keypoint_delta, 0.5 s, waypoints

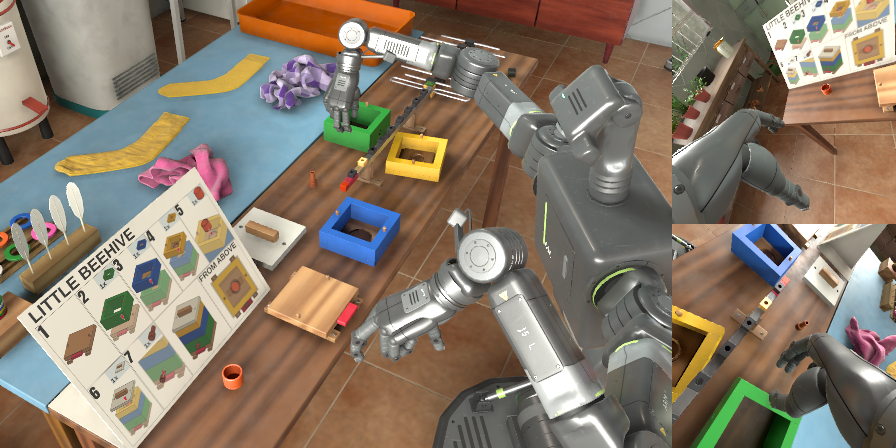R 38 944 1456, 13 96 26, -43 29 -85, 35, tips 15 22 124, 24 71 126, 6 71 125, -10 40 66, -22 39 60. L 93 783 608, 0 100 0, 100 0 8, 96, tips 15 12 123, 23 -106 124, 6 -106 125, -10 -40 66, -21 -39 60. Base. Camera 1050, 0 67 75, 100 0 0

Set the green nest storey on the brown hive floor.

R496513531502499504498501496t500500500m500500500r500500500l500500500 L500500500500500500500500500t500500500i499500500m500500500r500500501l500500500 B500500500
